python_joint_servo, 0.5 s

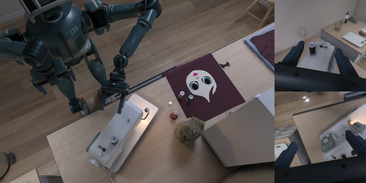R joints 151 18 -121 80 -34 98 -131, 405 -97 515, 0 0 -100, 0 100 0, 110. L joints 128 40 -121 111 38 -19 -110, 565 42 427, 73 -62 -29, -68 -70 -21, 70. Torso joints 371. Camera 841 -11 1208, -34 22 -91, 49 87 3
right.servo_j([2.643, 0.322, -2.111, 1.390, -0.593, 1.712, -2.290])
right.gripper.move(0.110)
left.servo_j([2.232, 0.703, -2.116, 1.943, 0.660, -0.338, -1.919])
left.gripper.move(0.070)
torso.move(0.371)

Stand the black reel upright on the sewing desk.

right.servo_j([2.644, 0.323, -2.111, 1.393, -0.592, 1.711, -2.289])
left.servo_j([2.253, 0.284, -2.190, 1.529, 1.566, -0.639, -2.192])
